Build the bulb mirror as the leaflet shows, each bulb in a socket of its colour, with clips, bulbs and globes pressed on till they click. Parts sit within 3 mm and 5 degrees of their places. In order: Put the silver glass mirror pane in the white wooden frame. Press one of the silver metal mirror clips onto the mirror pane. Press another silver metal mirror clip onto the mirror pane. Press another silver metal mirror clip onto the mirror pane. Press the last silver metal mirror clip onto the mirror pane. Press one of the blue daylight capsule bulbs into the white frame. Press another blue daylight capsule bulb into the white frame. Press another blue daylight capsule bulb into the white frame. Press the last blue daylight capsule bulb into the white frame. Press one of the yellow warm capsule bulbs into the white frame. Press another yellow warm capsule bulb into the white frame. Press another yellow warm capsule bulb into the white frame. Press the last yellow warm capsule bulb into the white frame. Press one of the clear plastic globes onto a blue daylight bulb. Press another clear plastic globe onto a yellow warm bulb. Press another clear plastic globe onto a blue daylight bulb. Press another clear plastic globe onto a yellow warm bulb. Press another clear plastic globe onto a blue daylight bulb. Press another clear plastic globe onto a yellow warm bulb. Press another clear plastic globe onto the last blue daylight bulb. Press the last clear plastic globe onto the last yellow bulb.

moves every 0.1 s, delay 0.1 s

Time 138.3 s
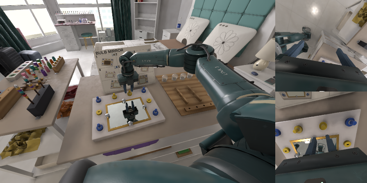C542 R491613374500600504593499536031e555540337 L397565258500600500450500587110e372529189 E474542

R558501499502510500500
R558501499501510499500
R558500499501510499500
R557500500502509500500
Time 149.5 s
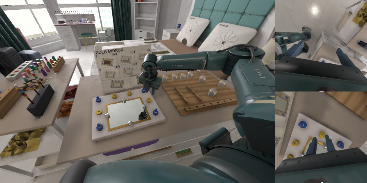C542 R521607366512597519584500446028e583539330 L397564258500600500450500587110e372529189 E474542

hold
hold
hold
B499498502
B498493506
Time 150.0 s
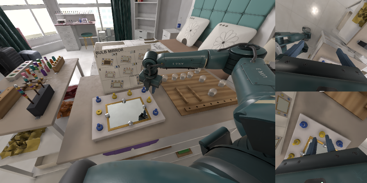C542 R521605365512597519584500446028e583538329 L397564258500600500450500587110e372529189 E474542

B496486513
B494479520
B492473526
R501500500 B491468530
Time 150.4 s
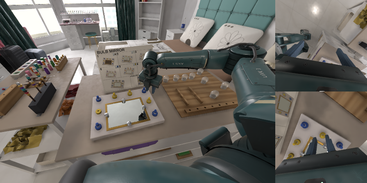C542 R521605365512597519584500446028e583538328 L397564258500600500450500587110e371529190 E474542

B491466532
B491466532
B492468531
B492470529
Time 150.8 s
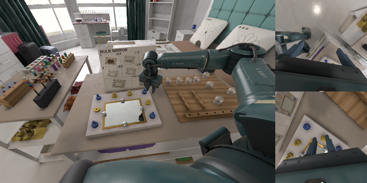C542 R521605365512597519584500446028e583538328 L397564257500600500450500587110e370529190 E474542

B493476524
B495482518
B497489510
hold
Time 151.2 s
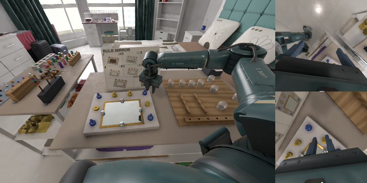C542 R521605366512597519584500446028e583538329 L397564258500600500450500586110e371529189 E474542

hold
hold
hold
hold
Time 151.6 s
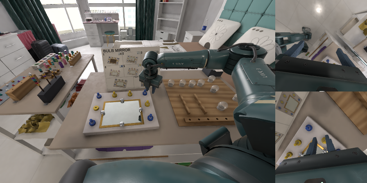C542 R521605365512597519584500446028e584538329 L397564258500600500450500587110e373529189 E474542

R513501497
R528502494499499501500
R542503491
R550504490498499501500
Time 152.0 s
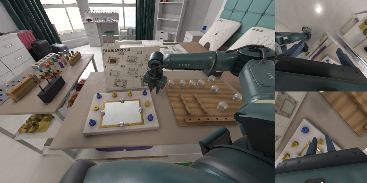C542 R529606364511598518585500447028e589539327 L397564258500600500450500587110e372529189 E474542

R554504489498499501500
R554504488498499501500
R554504488498499500500
R555504489498499500500
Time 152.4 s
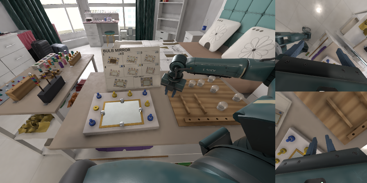C542 R551607358509598515586500448028e606540312 L397564258500600500450500587110e372529189 E474542

R554503489498499501500
R554503489498499501500
R555504488498499501500
R555504488498499500500e516505458
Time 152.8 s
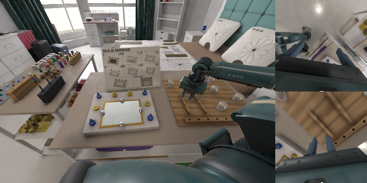C542 R574609353507599512586500450028e619541294 L397564258500600500450500587110e372529189 E474542

R555504489498499500500
R554504489498499501500
R554504488498499501500
R554504488498499500500e505503472
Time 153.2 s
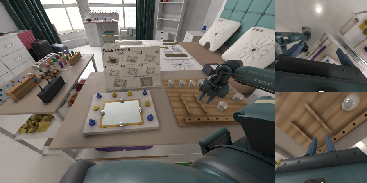C542 R597610348505599509587500451028e625543278 L397564258500600500450500587110e372529189 E474542

R555503489498499500500e504502475
R555504489498499501500e502503481
R554504488498499501500e501503485
R555504488498499500500
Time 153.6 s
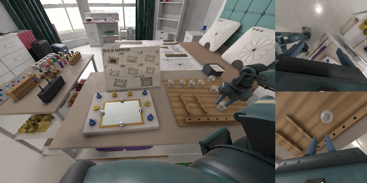C542 R620612343503600506588500452028e626544267 L397564258500600500450500587110e372529189 E474542

R555504488498499500500
R554504488498499500500
R554504489498499501500e500503503
R553504489498499501500e499504506
